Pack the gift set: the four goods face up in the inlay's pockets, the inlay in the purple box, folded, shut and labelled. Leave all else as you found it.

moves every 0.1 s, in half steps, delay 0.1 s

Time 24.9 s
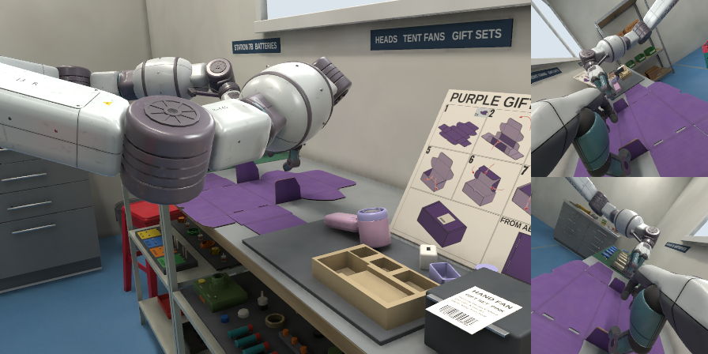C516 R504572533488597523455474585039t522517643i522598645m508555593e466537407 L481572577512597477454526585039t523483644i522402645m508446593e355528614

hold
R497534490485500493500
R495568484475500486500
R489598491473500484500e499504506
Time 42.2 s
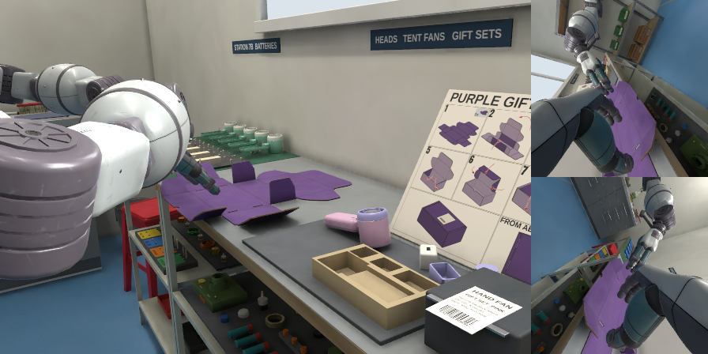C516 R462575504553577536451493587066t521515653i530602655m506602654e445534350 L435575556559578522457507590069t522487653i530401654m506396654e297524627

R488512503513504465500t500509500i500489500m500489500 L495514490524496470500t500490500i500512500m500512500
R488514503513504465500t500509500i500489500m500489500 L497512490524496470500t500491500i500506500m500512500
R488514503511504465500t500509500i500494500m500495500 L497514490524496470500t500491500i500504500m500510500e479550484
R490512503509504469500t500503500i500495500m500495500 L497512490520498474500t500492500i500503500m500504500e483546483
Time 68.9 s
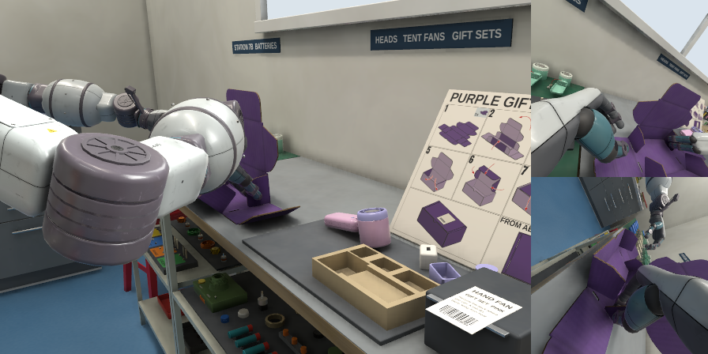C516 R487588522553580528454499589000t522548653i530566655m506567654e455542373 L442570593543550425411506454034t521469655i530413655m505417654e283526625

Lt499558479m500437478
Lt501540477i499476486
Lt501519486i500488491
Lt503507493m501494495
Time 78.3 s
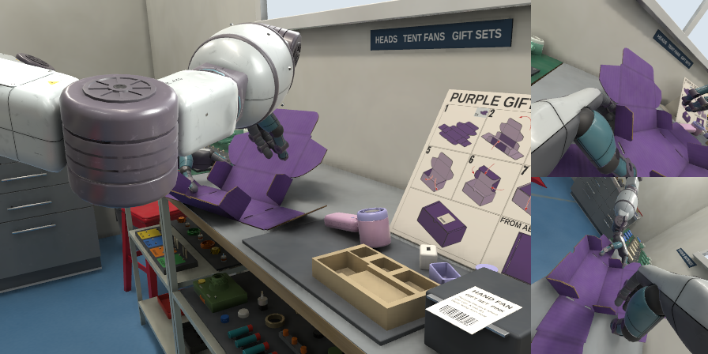C516 R505561511532593519449500586027t521534653i530581654m506581654e462526378 L461591559547547425414505449102t522502653i530377653m506381654e319519627

R460506455
R449504446
R460504459 Li500501500
R481504484
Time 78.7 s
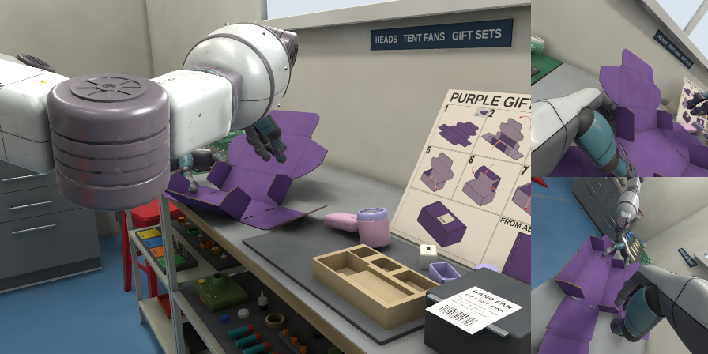C516 R498562502532593519449500586027t521534653i530581654m506581654e458526367 L461591559547547425414505449100t522502653i530381655m506382654e319519627

hold
hold
hold
R500500498
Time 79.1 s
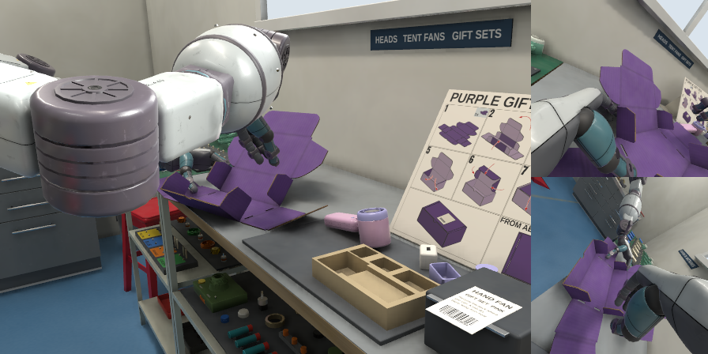C516 R497562502532593519449500586027t521534653i530581654m506581654e458526367 L461591559547547425414505449100t522503653i530382655m506382654e319519627

hold
L498500500
R500500500 L498498498
R500500498
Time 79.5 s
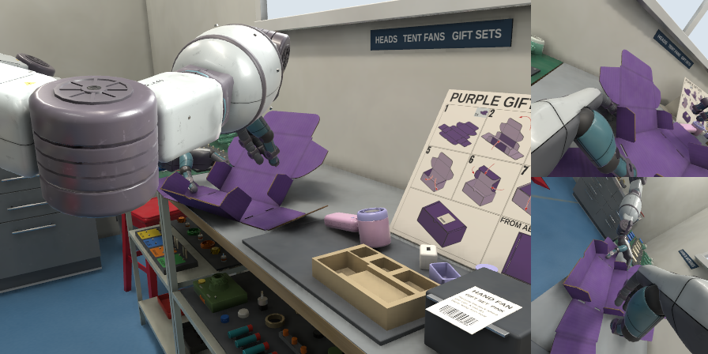C516 R497562502532593519449500586027t521534653i530581654m506581654e458526367 L461591559547547425414505449100t522503653i530382655m506382654e319518627

hold
hold
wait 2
Rt500494502i499509503m500495497
Rt500479503i497524503m501480481 L500500500i500499500
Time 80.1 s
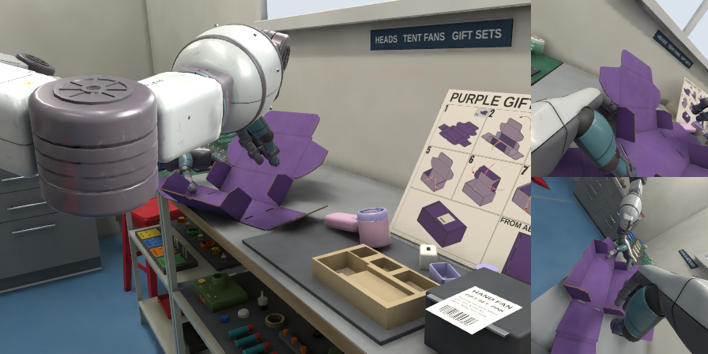C516 R497562501532593519449500586027t521534653i530581654m506581654e457526366 L461591559547547425414505449100t522503653i530382655m506382654e319518627

Rt500465501i494539500m501475461
Rt501463498i493538496m502481452
Rt501472496m501494462
Rt500483497i497511497m501497481
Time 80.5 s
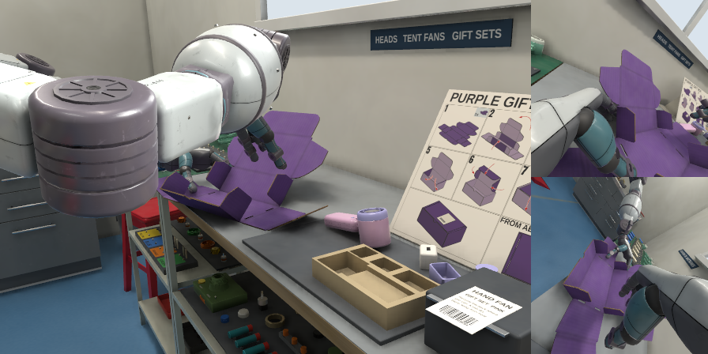C516 R497562501532593519449500586071t521498654i523623655m508555609e457526366 L461591559547547425414505449101t522503653i530381655m506382654e319518627

Rt500492498m501498492 Li500501500
Rm500499494
R500500498500500504500t500507501i500498500
R503502492501498514500t500510502i500495502
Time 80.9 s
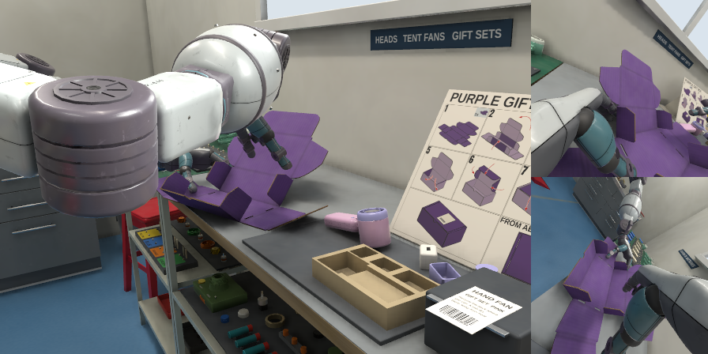C516 R497562501532593519449500586085t521486652i522629653m509553595e457526366 L461591559547547425414505449100t522503653i530382655m506382654e319518627

R509504485502498526500t500512501i500493501
R512506481501496532500t500511500i500493500
R510506481501496534500t500511500i500491500
R510504481501496534500t500510500i500490500e505506516
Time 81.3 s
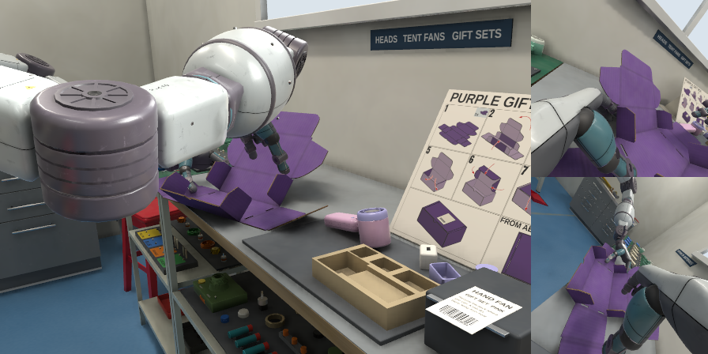C516 R497563499518596520448492585068t521500653i522621655m508554593e457528367 L461591559547547425414505449100t522503653i530382655m506382654e319518627

R510506479503496534500t500510500i500489500
R510510477503496532500t500511500i500489500 Li501500500
R510524471502498530500t500511500i500489500
R514542457506498522500t500510500i500489500
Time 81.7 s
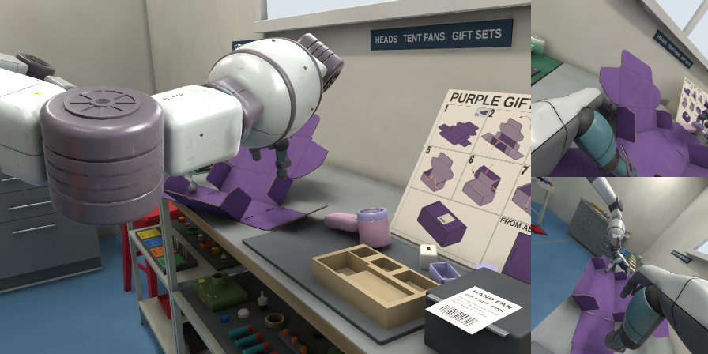C516 R498564495495597523449478583049t521512653i522607655m508554593e458530370 L461591559547547425414505449100t522503653i530382655m506382654e319518627

R516552449507500513500t500509500i500489500
R511538463t500508500i500489500
R503512486502500502500t500508500i501489500
R500500500t500501500i500497500
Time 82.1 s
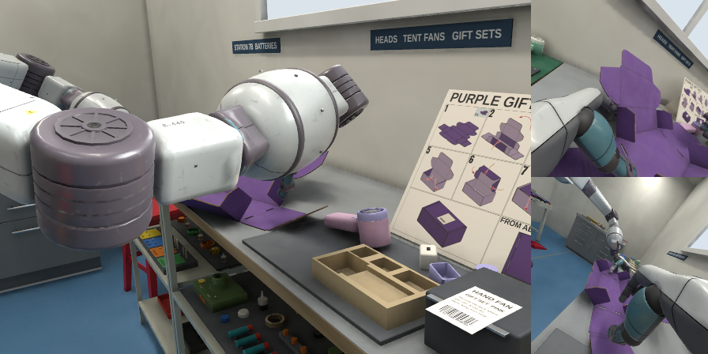C516 R500573486484595527452469582029t521524653i522592655m508554593e455535367 L461591558547547425414505449100t522503653i530382655m506382654e319518627

Rt501512498i502487498m500500497 Li499500499
Rt500500499i500498500m500500501
R500500500t500503500i500498500m500500501 Li499499500
Rt500505499i500495499m500500501
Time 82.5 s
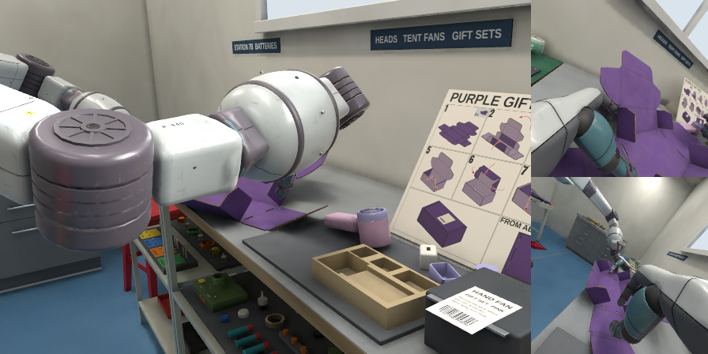C516 R500573487484595527451469582016t522532652i523583654m508554591e455535367 L461591559547547425414505449100t522503653i530382654m506382654e319518627

Rt500499501i500501501m500500501 Li500500501
Rt500502500i500498500m500501500
Rt499497501i499504501m500500501
hold
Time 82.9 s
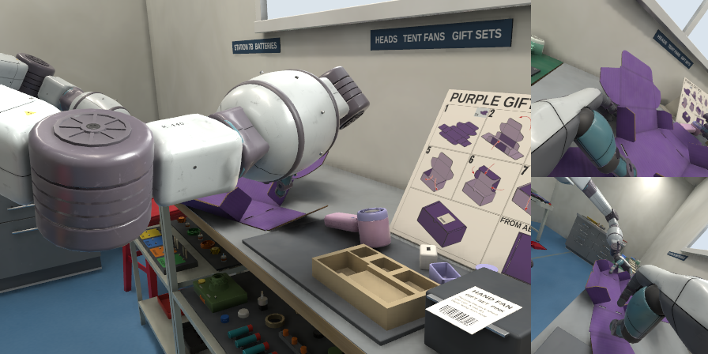C516 R500573487484595527451469582018t521531653i523585655m508554593e455535367 L461591559547547425414505449100t522503653i529382655m506382654e319518627

hold
Rt500499500
Rt500494501i500508501m500501505
Rt500480502i500521502m499505526 Li501500500
Rt500470502i504535501m498532552
Rt501467499i506534498m497562554
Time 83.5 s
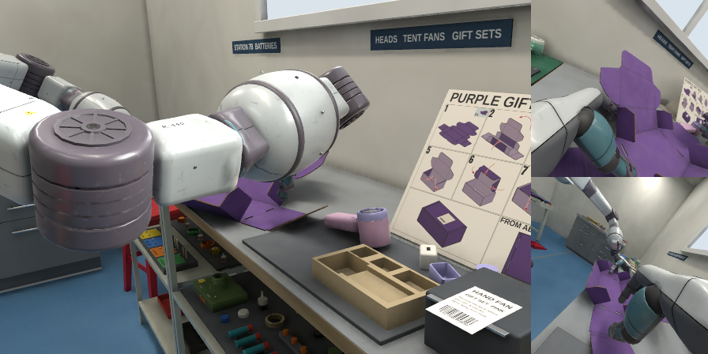C516 R500573487484595527451469582038t521519655i522600657m508555609e455535367 L461591559547547425414505449100t522503653i530382655m506382654e319518627

Rt501473496i507522497m498570534
Rt500484496i504510497m500548510
Rm500522500
hold
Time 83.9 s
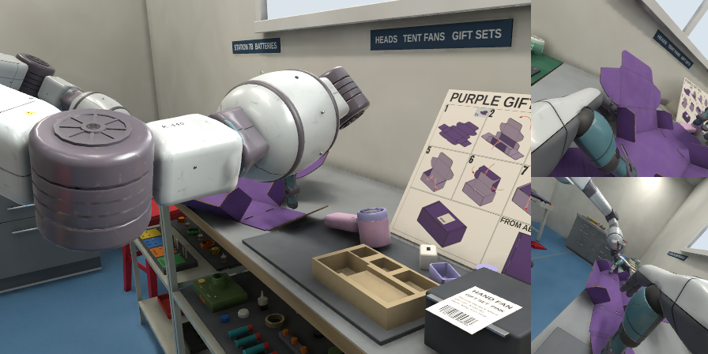C516 R500573487484595527451469582118t522488652i529626655m506627655e455535367 L461591559547547425414505449100t522503653i530382655m506382654e319518627

R500498502500498498500t500506502i501501500m500498500 L498500502
R495490510499488490500t500510502i501498500m500493500 L489500511i500501499
R490480521500476482500t500513501i500495499m500490500e516484525 L476498522
R486472529500468476500t500512500i500492499m500489500 L461490519
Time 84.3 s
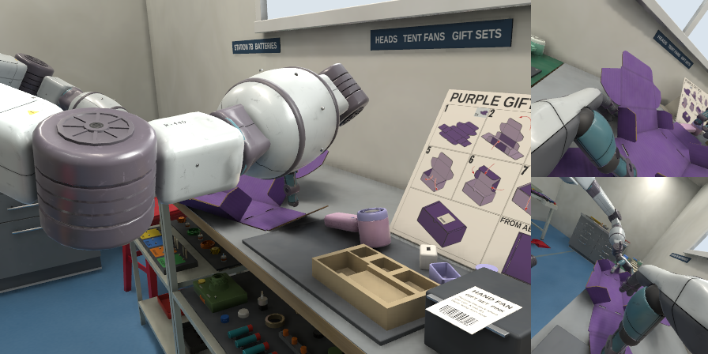C516 R500572488486596526446471579110t521494654i530623655m506625655e456535368 L460591560547547425414505449100t522502653i530383654m506382654e318519627

R486472527500470476500t500509499i500491499m500489500 L453480510i500499500
R491482517501480484500t500509500i500490500m500489500 L445470495
Rt500509500i500489500m500489500 L447468488
Rt500511500i500489500m500489500 L465478489
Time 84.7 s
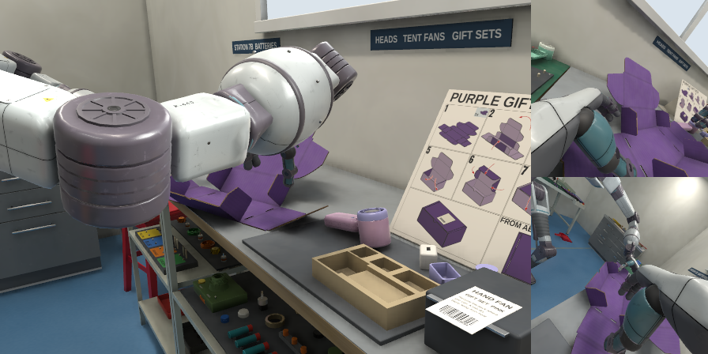C516 R498567492495597525430479568082t521508653i530609655m506610655e459532374 L449586561548547426414505449100t522502653i530382654m506382654e306514629

Rt500511500i500489500m500488500 L486492495
Rt500510500i500489500m500488500
Rt500509500i500489500m500488500
Rt500509500i500489500m500489500 L500500500
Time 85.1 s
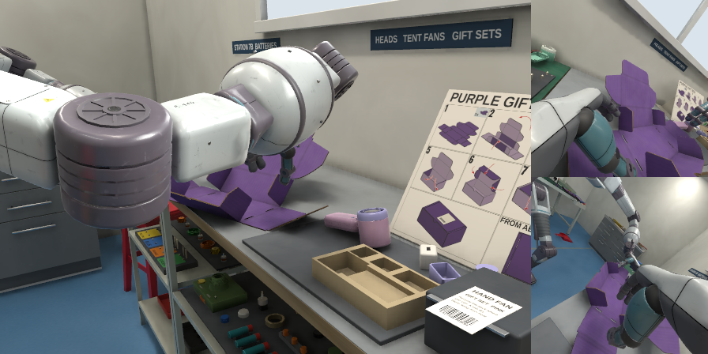C516 R498567492495597525430479568055t521520653i530596655m506595655e459532374 L447585561547547425414505449100t522502653i530382654m506382654e305513629

Rt500509500i500489500m500489500
Rt500509500i500495500m500495500
R498498500t500504500i500495500m500495500
Rt500503500i500497500
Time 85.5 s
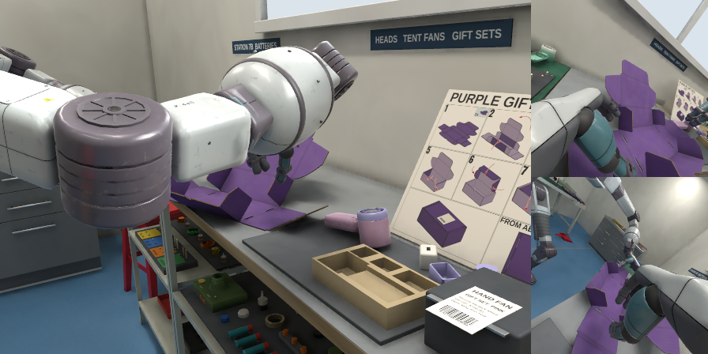C516 R498567492495597525430479568036t521530653i530586655m506586655e459532374 L447585561547547425414505449100t522502653i530382654m506382654e305513629

Rt500500499i500499500m500499500
Rt500506499i500496499m500498499
Rt500501500i500499500m500499500
Rt500501500m500499500
R497502514501500492500t501506499i500496499m500498499 L500482518502500500500t500496500i500506500m500504500
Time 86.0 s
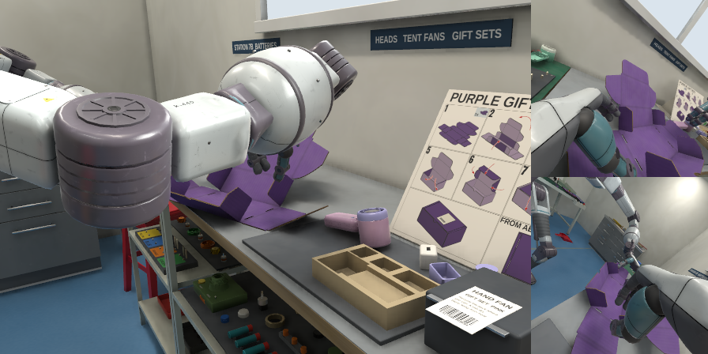C516 R498567492495597525430479568029t521533653i530582654m506583654e459532374 L447585561547547425414505449100t522502653i530382654m506382654e305513629

R493504541504502480500t500501500i500501500m500501500 L498452550504504502500t500493500i500509500m500507500
R489504561507506469500i500501500m500501500 L498428576506506501500t500490500i500511500m500510500
R488502569509506463500t499497501 L497424583506508501500t500489500i500511500m500511500
R490504569509506463500e502498506 L499438564512510499500t500489500i500511500m500512500
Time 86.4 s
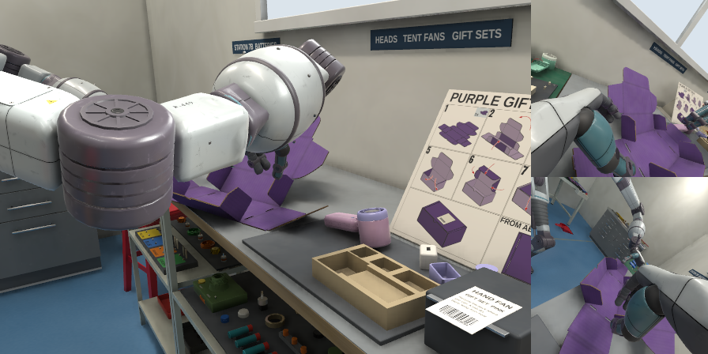C516 R498568499507596527429486569028t522535653i530582654m506583654e459532375 L447577569545549425413506451086t522496653i530390654m506388654e299509630

R490506569511506463500 L505458536520514496500t500489500i500511500m500512500
R493504555510506471500 L513476507528520494500t500490500i500511500m500511500
L513490491532522493500t500490500i500511500m500511500
L513492485534522493500t500491500i500511500m500511500
